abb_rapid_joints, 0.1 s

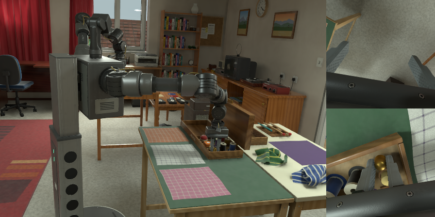R joints 96 41 -118 82 -67 8 68, 566 -384 48, -1 0 -100, -90 43 1, 20. L joints -8 134 15 130 -61 34 149, 356 423 317, 0 0 -100, 0 100 0, 110. Torso joints 698. Base. Camera -403 -1409 642, 51 82 -27, 86 -51 5
T_ROB_R: MoveAbsJ [96.0,41.0,-118.1,82.5,-66.6,8.0,67.6], vmax, fine, tool0;
T_ROB_R: g_MoveTo 20.5;
T_ROB_L: MoveAbsJ [-7.9,134.1,15.2,130.1,-60.9,34.2,148.5], vmax, fine, tool0;
T_ROB_L: g_MoveTo 110.0;
Set_torso [697.8];
Set_base [0.0,0.0,0.0];

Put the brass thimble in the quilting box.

T_ROB_R: MoveAbsJ [95.4,40.9,-118.1,82.1,-66.1,7.7,67.5], vmax, fine, tool0;
T_ROB_R: g_MoveTo 17.7;
Set_base [0.2,0.0,0.0];
